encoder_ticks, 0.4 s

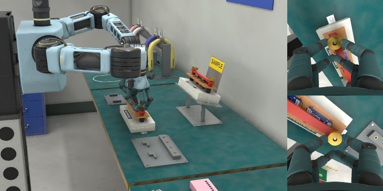R joints 93 42 -98 118 -91 84 -49, 398 -112 902, 0 0 -100, 58 -82 0, 21, tips 18 -19 130, 19 18 130, -19 5 126, -19 -4 126. L joints 105 31 -110 112 -83 74 59, 405 70 901, 0 0 -100, 94 -33 0, 21, tips 19 18 129, 19 -20 130, -19 -5 126, -19 4 126. Torso joints 662. Base. Camera 81 -1548 1436, 22 92 -31, 97 -23 0
3103,2522,936,3388,1010,3002,1488,21,18,-19,130,19,18,130,-19,5,126,-19,-4,126,3237,2396,797,3320,1107,2887,2716,21,19,18,129,19,-20,130,-19,-5,126,-19,4,126,662,0,0,2048

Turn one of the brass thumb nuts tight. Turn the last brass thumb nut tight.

3116,2477,929,3369,1025,2998,2201,6,18,10,115,19,-26,100,-19,-23,104,-19,24,104,3231,2443,810,3373,1083,2904,2040,7,19,-9,115,19,23,102,-19,23,105,-19,-23,105,660,0,0,2048
